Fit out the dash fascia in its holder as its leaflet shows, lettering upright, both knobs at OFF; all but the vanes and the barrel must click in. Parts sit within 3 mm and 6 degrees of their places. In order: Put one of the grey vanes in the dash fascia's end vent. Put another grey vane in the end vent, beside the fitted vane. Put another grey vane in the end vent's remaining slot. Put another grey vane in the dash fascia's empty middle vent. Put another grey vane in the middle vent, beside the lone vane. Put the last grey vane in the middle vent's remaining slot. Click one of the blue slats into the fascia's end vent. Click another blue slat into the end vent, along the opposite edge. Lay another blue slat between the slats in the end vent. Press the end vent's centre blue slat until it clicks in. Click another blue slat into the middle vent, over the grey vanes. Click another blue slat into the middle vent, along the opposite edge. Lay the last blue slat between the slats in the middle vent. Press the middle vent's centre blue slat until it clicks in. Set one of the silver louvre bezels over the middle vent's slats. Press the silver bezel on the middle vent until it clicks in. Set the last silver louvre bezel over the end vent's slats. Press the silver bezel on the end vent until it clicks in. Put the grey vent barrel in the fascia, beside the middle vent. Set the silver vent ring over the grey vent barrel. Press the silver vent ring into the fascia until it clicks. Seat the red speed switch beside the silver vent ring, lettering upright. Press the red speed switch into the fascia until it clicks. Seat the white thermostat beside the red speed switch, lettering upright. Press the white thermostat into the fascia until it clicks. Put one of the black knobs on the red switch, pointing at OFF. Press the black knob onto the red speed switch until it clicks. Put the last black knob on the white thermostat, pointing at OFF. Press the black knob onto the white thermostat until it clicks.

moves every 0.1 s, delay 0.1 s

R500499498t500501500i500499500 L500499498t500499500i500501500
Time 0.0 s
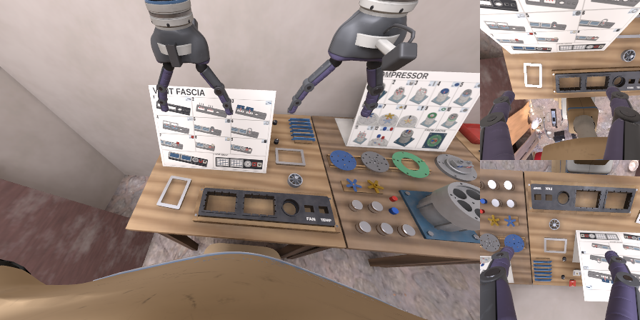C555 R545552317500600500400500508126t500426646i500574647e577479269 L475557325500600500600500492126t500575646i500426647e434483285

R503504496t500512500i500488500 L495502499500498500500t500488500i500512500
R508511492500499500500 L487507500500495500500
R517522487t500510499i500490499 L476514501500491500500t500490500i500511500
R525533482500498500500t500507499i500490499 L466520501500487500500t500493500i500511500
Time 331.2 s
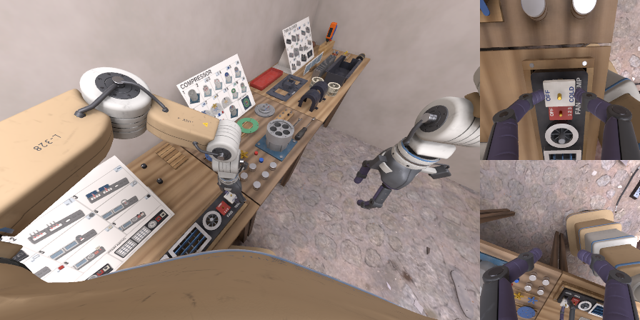C555 R580600295500600500471500404050t500466646i500533646e623511269 L491645310500600500578500437038t500527646i500472646e447544308

L497503498
L498501499
L499501499
L499501499
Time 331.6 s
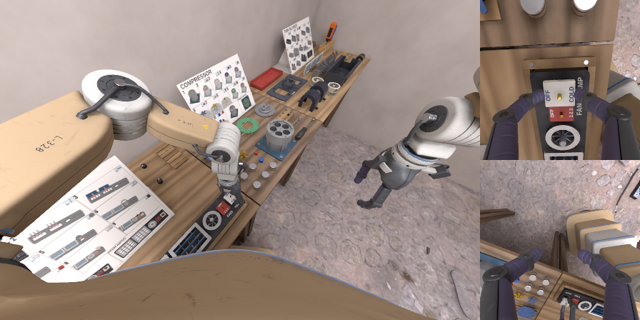C555 R580600295500600500471500404050t500466646i500533646e623511269 L490646310500600501577501436038t500527646i500473646e447545308

L499501499
hold
hold
L499500499
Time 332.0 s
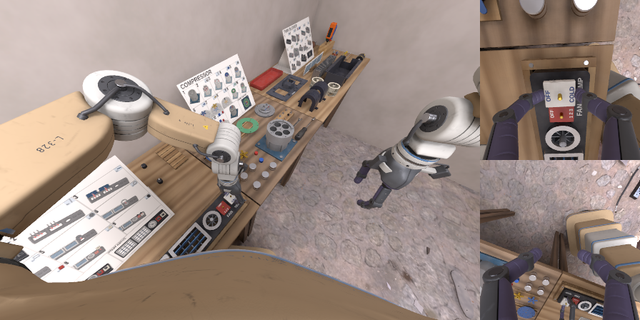C555 R580600295500600500471500404050t500466646i500533646e623512269 L491647310500600501577501436038t500527646i500473646e447545308

L499499499
hold
L499499498
L500499498
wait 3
L499500499
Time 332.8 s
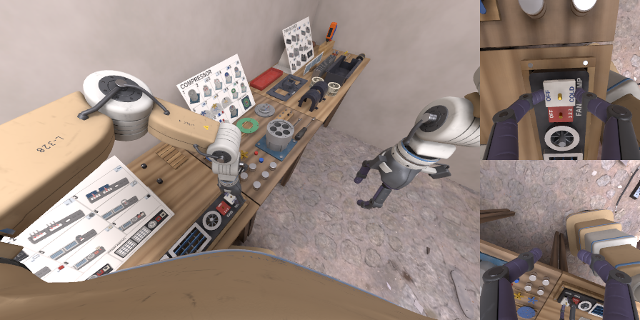C555 R580600295500600500471500404050t500466646i500533646e623511269 L491647310500600501577501436038t500527646i500473646e447545308

hold
hold
L499499499
hold
hold
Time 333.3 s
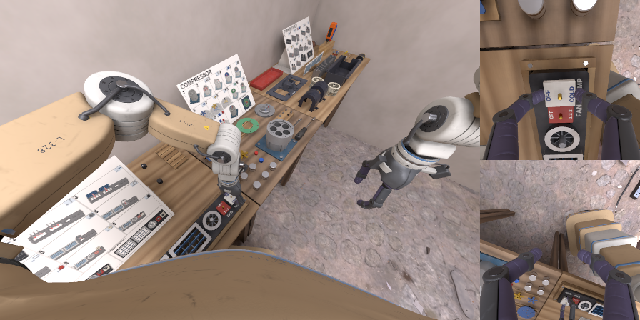C555 R580600295500600500471500404050t500466646i500533646e623511269 L491647310500600501577501436038t500527646i500473646e447545308

L498503499500500499500
L497507500499499498500
L497506500
L498501499500500499500
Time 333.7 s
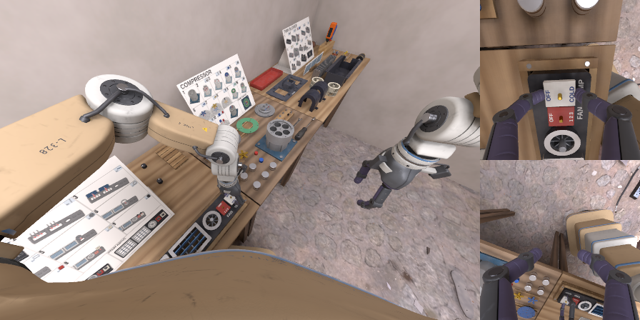C555 R580600295500600500471500404050t500466646i500533646e623511269 L490649310501600500578499437038t500527646i500473646e446547308

L499499499
hold
Lt500487496i500518495
Lt500495499i500506499
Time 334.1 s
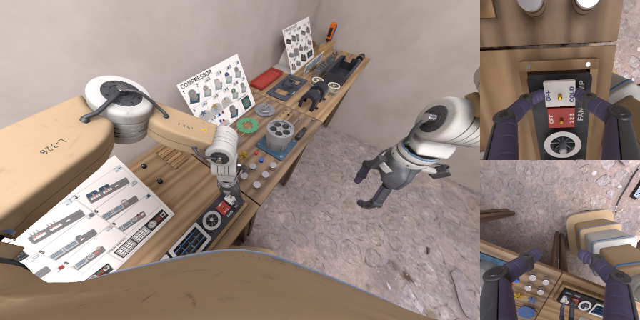C555 R580600295500600500471500404050t500466646i500533646e623511269 L491650310502600500577499437038t500527646i500473646e446547308

Lt500501500i500499500
Lt500503500i500497500
Lt500505500i500496500
Lt500507500i500494500
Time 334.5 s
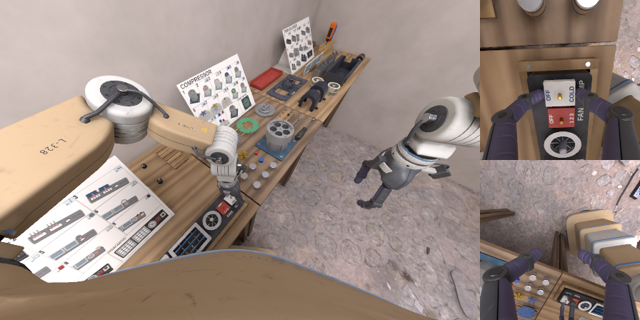C555 R580600295500600500471500404050t500466646i500533646e623511269 L491650310502600500577499437044t500530646i500470647e446547308

Lt500505500i500496500
Lt500502500
L499498499
L499495499
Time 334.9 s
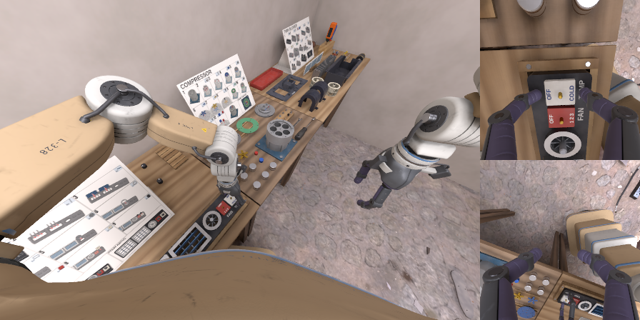C555 R580600295500600500471500404050t500466646i500533646e623511269 L491649310502600500577499437053t500536646i500466647e446547308

L499491499
L499490499
L499492499
L499495499
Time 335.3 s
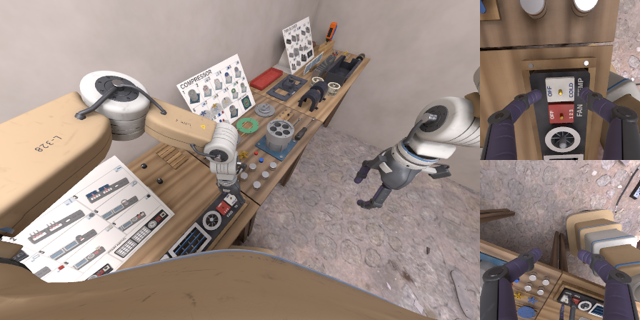C555 R580600295500600500471500404050t500466646i500533646e623511269 L490647310502600500577499437053t500535646i500466647e445545309

hold
hold
hold
Lt500488500i500512500
hold
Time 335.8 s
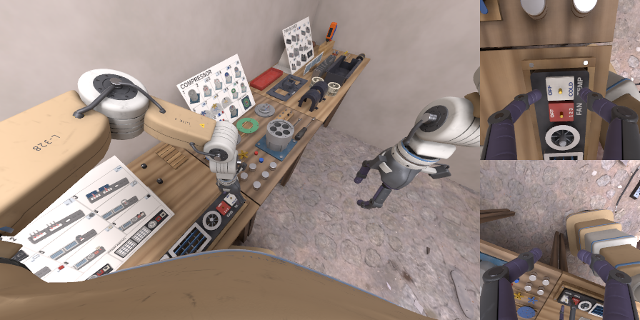C555 R580600295500600500471500404050t500466646i500533646e623511269 L490646310502600500577499437052t500535646i500466647e445545309

Lt500488500i500512500
Lt500498500i500502500
Lt500493498i500510497
Lt500495500i500505500
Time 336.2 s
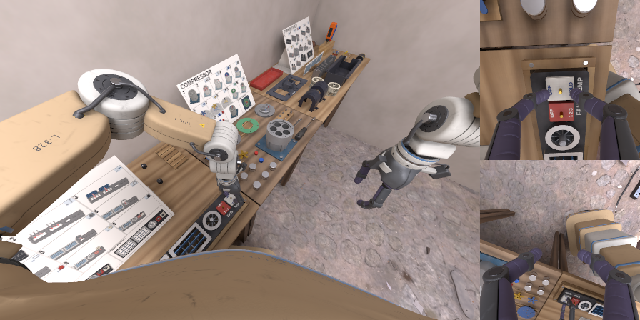C555 R580600295500600500471500404050t500466646i500533646e623511269 L490646310502600500577499437028t500523646i500478647e445545309

hold
Lt500497499i500504499
Lt500490496i500515494
Lt500501501i500500501
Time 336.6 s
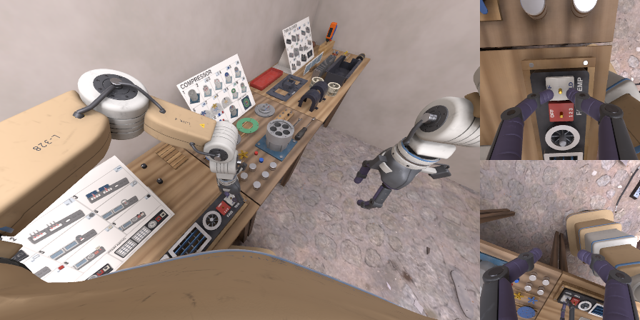C555 R580600295500600500471500404050t500466646i500533646e623511269 L490646310502600500577499437014t500516645i500485645e445545309

L499501499
L500504499500500501500t500505502
L500507498500500502500
L500508498
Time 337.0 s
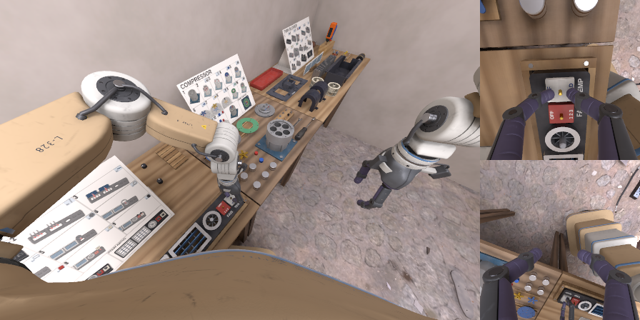C555 R580600295500600500471500404050t500466646i500533646e623511269 L491647310501600500577499437016t500517646i500484647e446545308

L499507498i500499500
L498507499
L498503499t500501501i500499501
L498496499t500499500i500502500
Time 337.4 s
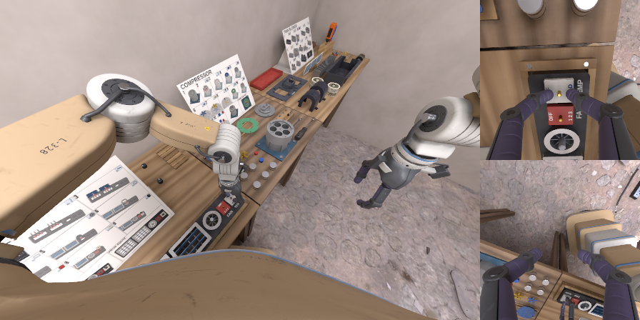C555 R580600295500600500471500404050t500466646i500533646e622512269 L491648310500600500577500437017t500517645i500483646e447546308

L498491499t500496499i500508498
L498488499t500501500i500500501
L498490498t500502501
L499494498i500496501
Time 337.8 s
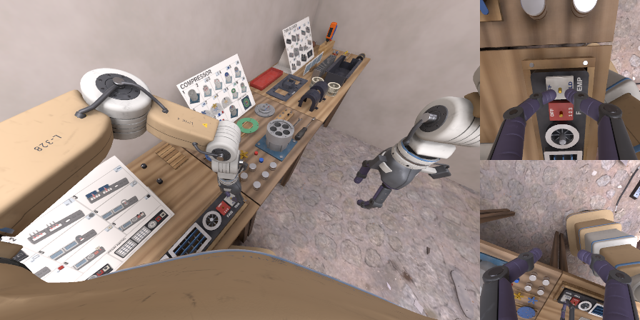C555 R580600295500600500471500404050t500466646i500533646e622511269 L491645310500600500577500437013t500516645i500486646e446544308

L499497499i500498500
hold
hold
L494493501500498500500t500508500i500492500e497492501
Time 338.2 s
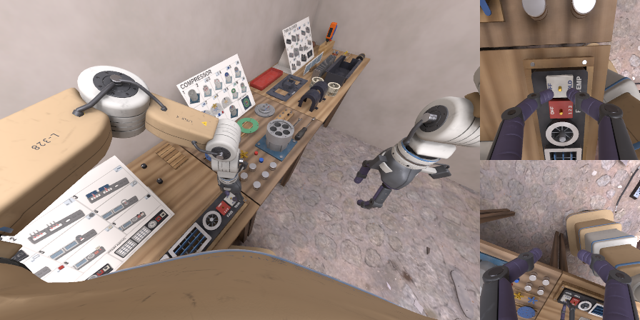C555 R580600295500600500471500404050t500466646i500533646e623511269 L491644310500600500577500437017t500517646i500483646e446543308

L486487504500496500500
L471487510500491500500
L458491515500486500500
L448493520500483500500
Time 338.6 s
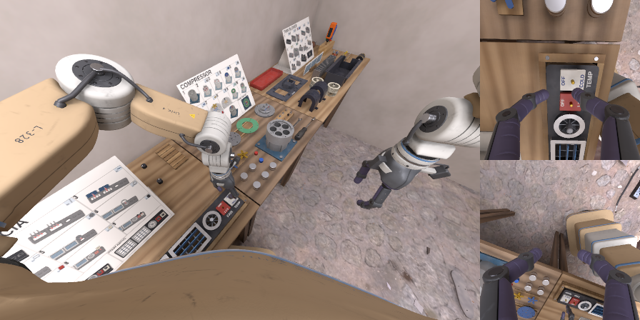C555 R580600295499600500471500404050t500466646i500533646e622512269 L483641313500600500583500444032t500525646i500476647e441540310

L446493520500483500500
L449493519499484500500
L453493517500485500500
L461494515500487500500
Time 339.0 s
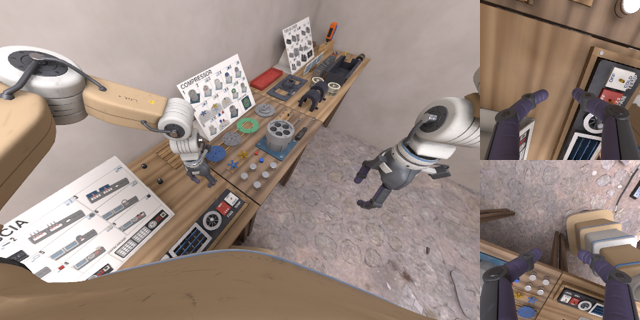C555 R580600295499600500471500404050t500466646i500533646e623512269 L462638322500600500594500465033t500525646i500476647e421537310

L467495512500489501500
L477497508500493501500
L485497504500496500500
L493498501500498500500
